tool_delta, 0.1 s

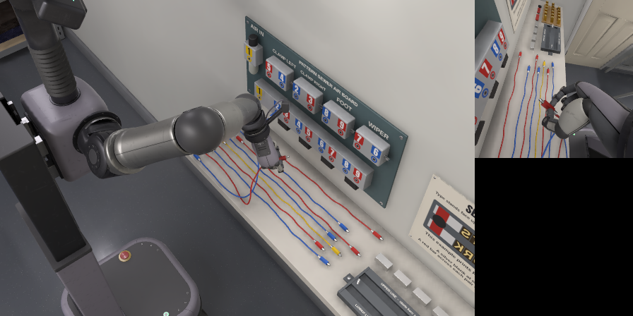R 69 1091 881, 32 85 42, 13 40 -91, 1, tips 15 29 90, 17 46 92, 5 38 52, -9 36 47. Base. Camera 1269, -3 77 63, 100 4 0

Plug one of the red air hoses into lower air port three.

R485454520517493488499t501511493i501489493m500500500r500500500
